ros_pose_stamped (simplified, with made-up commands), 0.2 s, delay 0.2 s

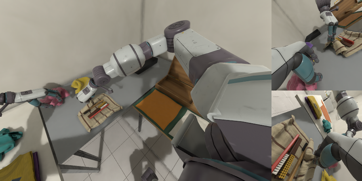R 694 -87 886, 48 -2 -88, 4 100 0, 0, tips 21 47 154, 30 63 155, 6 60 154. L 819 87 901, 2 -26 -97, -3 97 -26, 40, tips 21 -27 153, 30 -88 155, 6 -88 154. Base. Head -45 48. Camera 185 -55 1408, 47 -47 -74, -71 -71 0
right_pose: {position: {x: 0.6935, y: -0.0873, z: 0.8861}, orientation: {x: 0.019, y: 0.968, z: -0.003, w: 0.249}}
right_gripper: {position: 0.0000}
right_thumb: {thumb_x: 0.0209, thumb_y: 0.0466, thumb_z: 0.1539}
right_index: {index_x: 0.0301, index_y: 0.0630, index_z: 0.1550}
right_middle: {middle_x: 0.0064, middle_y: 0.0597, middle_z: 0.1541}
left_pose: {position: {x: 0.8192, y: 0.0871, z: 0.9010}, orientation: {x: -0.017, y: 0.991, z: -0.130, w: 0.006}}
left_gripper: {position: 0.0405}
left_thumb: {thumb_x: 0.0214, thumb_y: -0.0273, thumb_z: 0.1532}
left_index: {index_x: 0.0301, index_y: -0.0880, index_z: 0.1546}
left_middle: {middle_x: 0.0057, middle_y: -0.0884, middle_z: 0.1545}
base: {forward: 0.0000, left: 0.0000, turn_left: 0.000}
head: {pan: -0.784, tilt: 0.839}

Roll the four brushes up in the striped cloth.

right_pose: {position: {x: 0.6835, y: -0.0878, z: 0.8824}, orientation: {x: 0.019, y: 0.956, z: -0.001, w: 0.292}}
right_thumb: {thumb_x: 0.0238, thumb_y: 0.0686, thumb_z: 0.1460}
right_index: {index_x: 0.0289, index_y: 0.0481, index_z: 0.1493}
right_middle: {middle_x: 0.0067, middle_y: 0.0544, middle_z: 0.1514}
left_pose: {position: {x: 0.8190, y: 0.0869, z: 0.9015}, orientation: {x: -0.017, y: 0.991, z: -0.130, w: 0.007}}
left_gripper: {position: 0.0407}
left_thumb: {thumb_x: 0.0212, thumb_y: -0.0268, thumb_z: 0.1528}
left_index: {index_x: 0.0301, index_y: -0.0879, index_z: 0.1546}
base: {forward: -0.0001, left: 0.0000, turn_left: 0.000}
